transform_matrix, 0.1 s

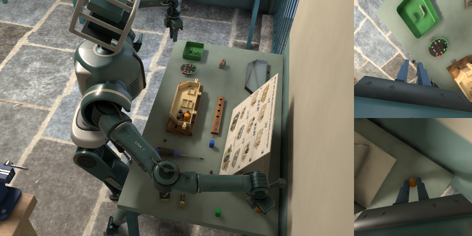R 609 -419 35, 22 15 -96, 55 -83 0, 20. L 270 450 150, 1 0 -100, 46 -89 1, 22. Base. Camera 283 -1110 1256, 1 68 -74, 100 2 3
right matrix: 0.803 0.554 0.221 0.609 0.533 -0.833 0.151 -0.419 0.267 -0.003 -0.964 0.035; gripper: 0.020
left matrix: 0.889 0.459 0.011 0.270 0.459 -0.889 -0.001 0.450 0.010 0.006 -1.000 0.150; gripper: 0.022
base: 0.000 0.000 0.000

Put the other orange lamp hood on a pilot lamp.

right matrix: 0.801 0.557 0.220 0.609 0.536 -0.830 0.152 -0.419 0.267 -0.004 -0.964 0.045; gripper: 0.015
